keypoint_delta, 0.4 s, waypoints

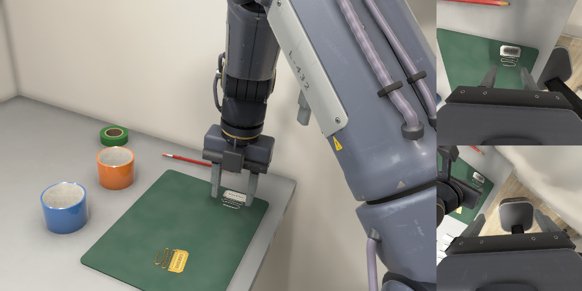R 213 275 572, 0 100 0, 95 0 32, 110. L 66 452 577, 0 100 0, 96 0 -29, 52. Camera 486, 5 52 85, 100 -9 0

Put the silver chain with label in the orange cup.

R500500500500500500500500500 L500526503
